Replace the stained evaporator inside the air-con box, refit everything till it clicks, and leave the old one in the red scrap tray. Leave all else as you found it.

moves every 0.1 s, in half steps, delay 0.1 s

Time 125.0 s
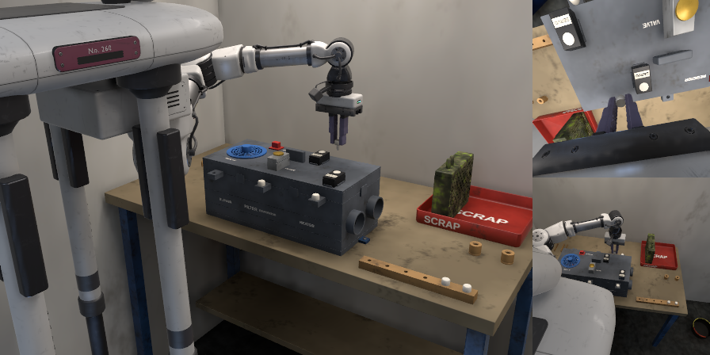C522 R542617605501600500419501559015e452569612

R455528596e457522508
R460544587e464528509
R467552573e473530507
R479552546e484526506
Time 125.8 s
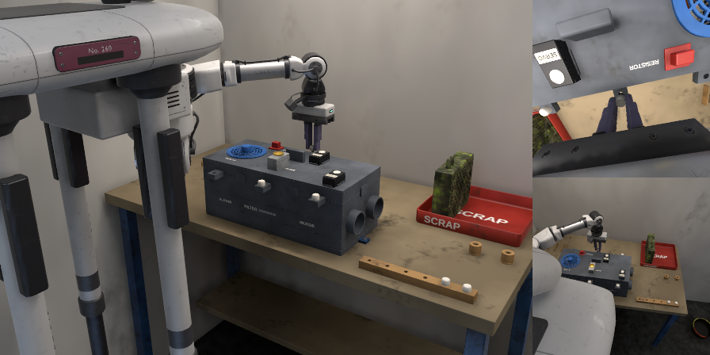C522 R529630631501600501419500559015e440578615

R500500500
R500502500
R500512500
R502522501
R502528501
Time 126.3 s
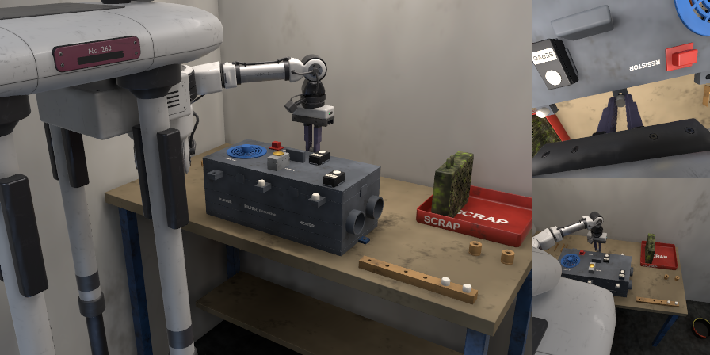C522 R529632631501600501419500559015e440579615

R500532500
R500532500
R500530500
R500532500
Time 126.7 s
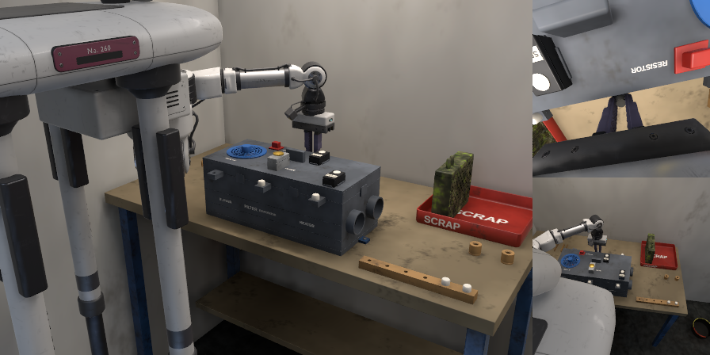C522 R529636631501600501419500559015e440582615

hold
hold
hold
R499520502e500500500
R499510502
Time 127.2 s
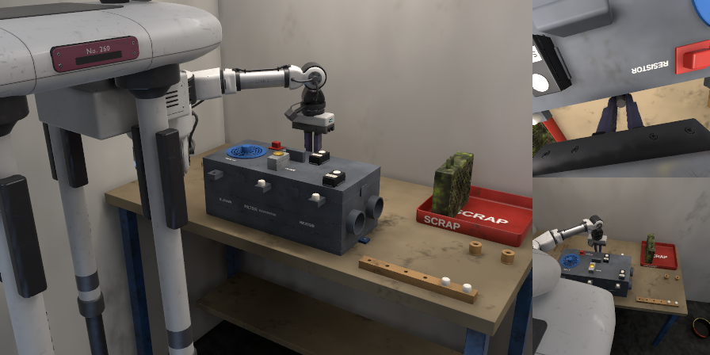C522 R529637631501600501419500559016e440582615

R499502502
R500496500
hold
R500494500
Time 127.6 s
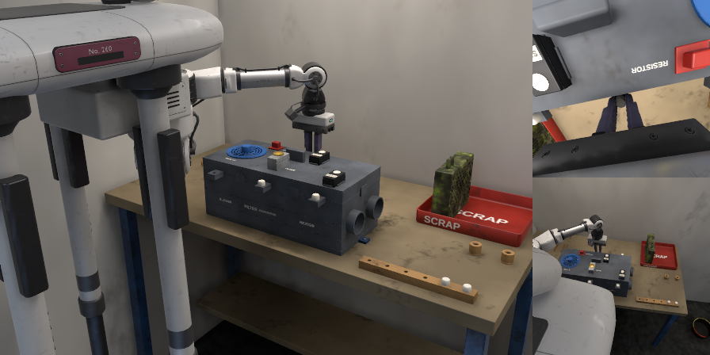C522 R529637631501600501419500559016e440582615

hold
hold
R499494502500500500518
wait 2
R500498500499500502500
R501502498
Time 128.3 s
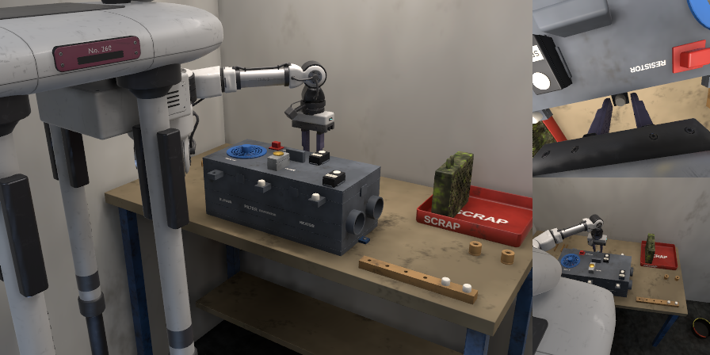C522 R529636632501600501419500559034e440581615

hold
R498488499
R500466500
R504450491
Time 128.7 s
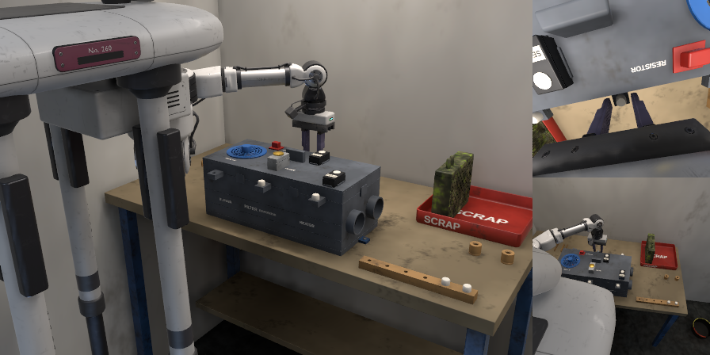C522 R529635631500600501419500559034e440581615

R513446475e512468494
R525450452e525466493
R539460425e535472493
R548472406e542478493
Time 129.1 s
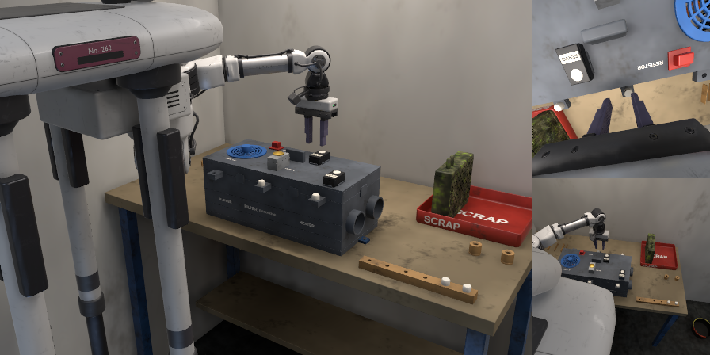C522 R532624626500600501419500559034e443575614

R550484400e550482492
R550496400e556488491
R551504399e559494490
R551510399e563496488
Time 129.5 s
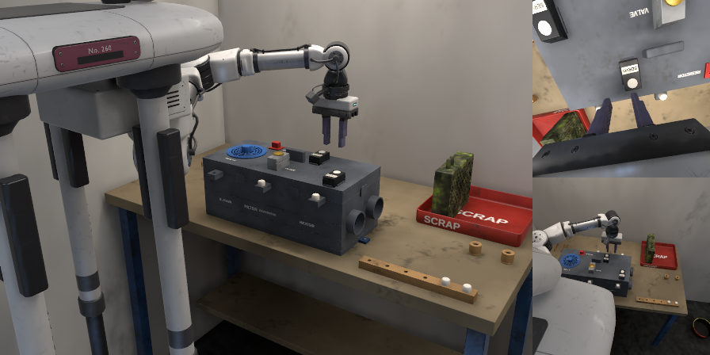C522 R543620606500600501419500559034e454571612

R551516401e568498485
R551518401e570502481
R550518400e574502477
R550522400e573504474
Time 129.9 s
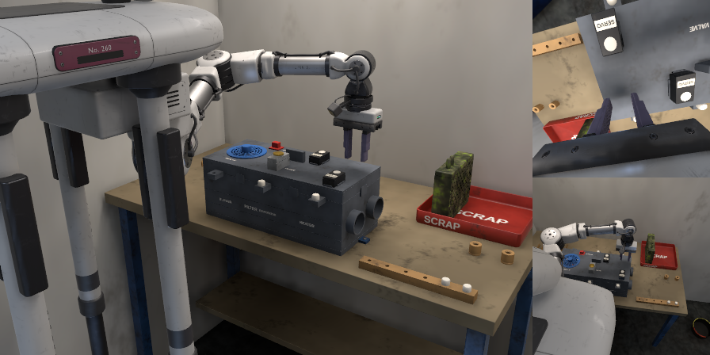C522 R554623584500600501419500559034e468570609

R550528403e575510471
R548538406e575514468
R545548410e572518465
R544552411e572524461
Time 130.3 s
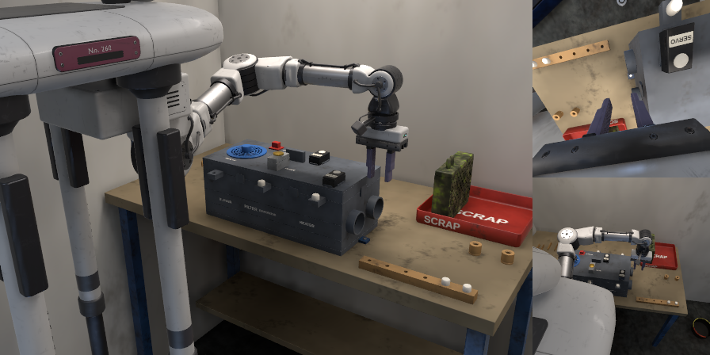C522 R565629563500600500419500559034e485572603

R544556411e573528457
R546556412e571530453
R546556412e570532447
R543556413e564532445
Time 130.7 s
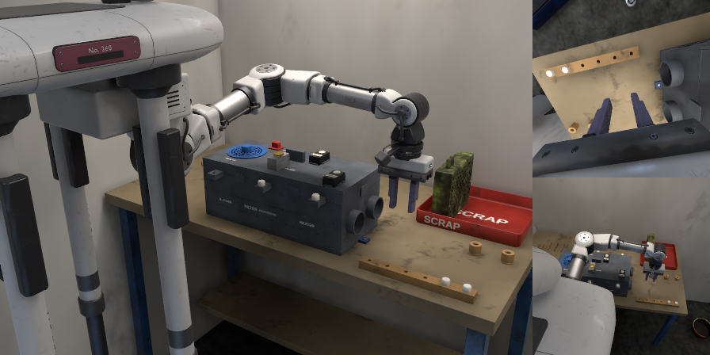C522 R576641545500600500419500559034e501577594

R543556413e564534438
R545554414e560532434
R544554416e554532433
R537548428e544530438
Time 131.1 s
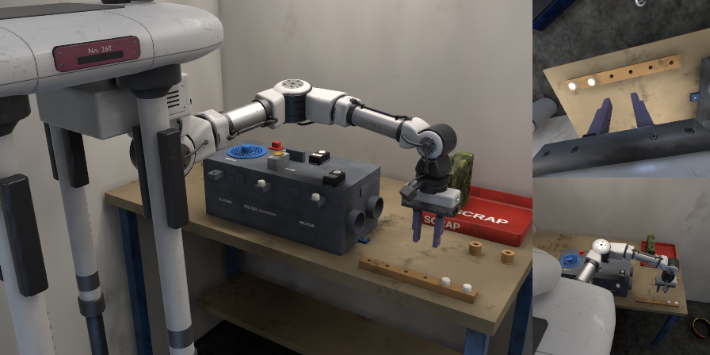C522 R585653526500600500419500559034e515585581

R525544449e530526455
R517540470
R509540484
R503532492
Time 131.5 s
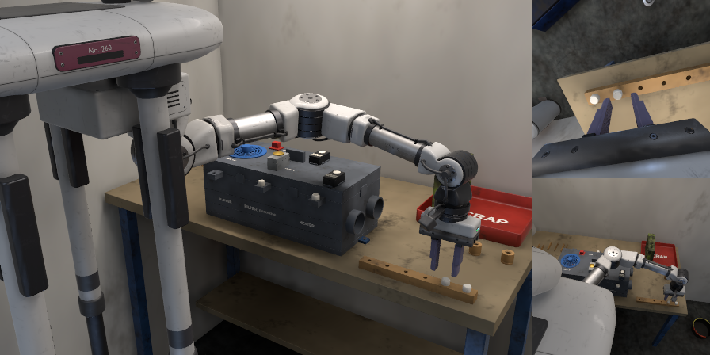C522 R592663514500600500419500559034e523591570

hold
hold
hold
hold
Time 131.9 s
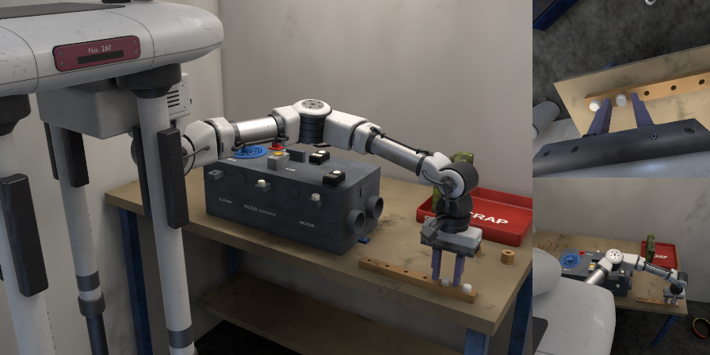C522 R592667513501600500419500559034e523593569

R500504500
R500508500500500500466
R500508500
hold
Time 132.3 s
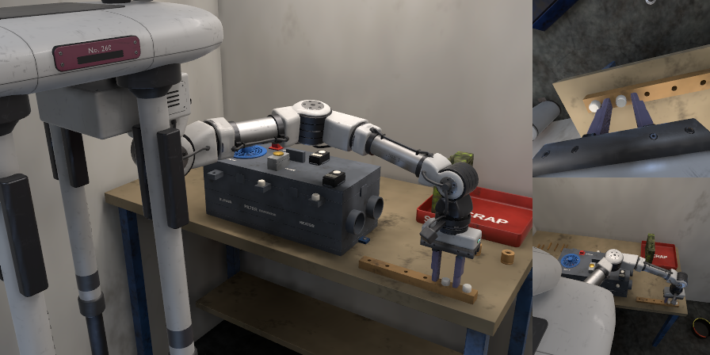C522 R592668513501600500419500559034e523594569

hold
hold
hold
R500496500
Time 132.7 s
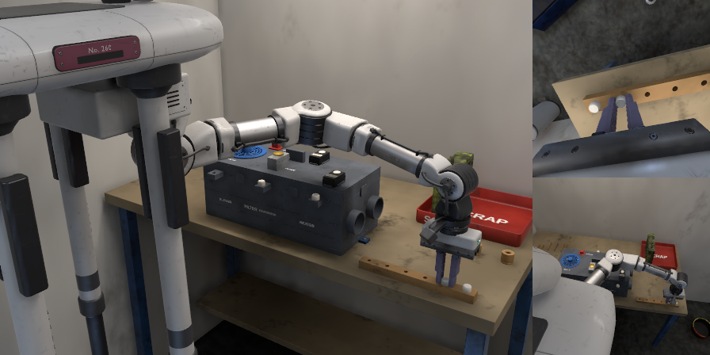C522 R592668513501600500419500559016e523594569

R500478500
R499456502
R493446507e492466511
R481446513
